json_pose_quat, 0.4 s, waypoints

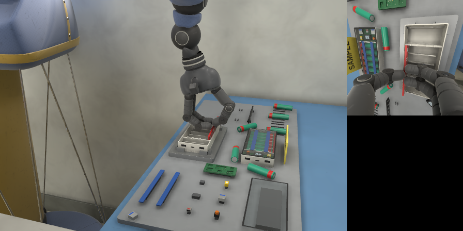R 684 -148 58, 30 4 -95, -95 14 -29, 0, tips 0 -12 159, 15 8 160, -15 8 160. Base. Camera 738 -1049 433, -17 92 -36, 98 18 0
{"arm": {"position": [0.684, -0.148, 0.058], "rotation": [0.128, -0.650, 0.745, -0.083], "gripper": 0.000, "thumb": [0.000, -0.012, 0.159], "index": [0.015, 0.008, 0.160], "middle": [-0.015, 0.008, 0.160]}, "base": [0.000, 0.000, 0.000]}

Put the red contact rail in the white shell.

{"arm": {"position": [0.687, -0.147, 0.052], "rotation": [0.098, -0.655, 0.743, -0.095], "thumb": [0.000, -0.008, 0.156], "index": [0.015, 0.006, 0.158], "middle": [-0.015, 0.006, 0.158]}, "base": [-0.001, 0.000, 0.000]}
